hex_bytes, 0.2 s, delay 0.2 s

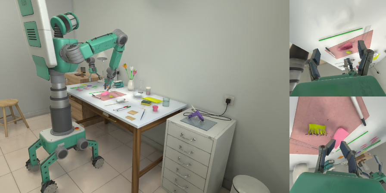R -352 450 1629, -31 87 38, -91 -39 14, 16. L -504 405 1784, 27 93 -26, 79 -7 61, 98. Base. Camera 1170, 1 30 95, 100 -5 0

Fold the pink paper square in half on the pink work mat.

7D78158048438AB65CD628047FF7FF800800800273800800800
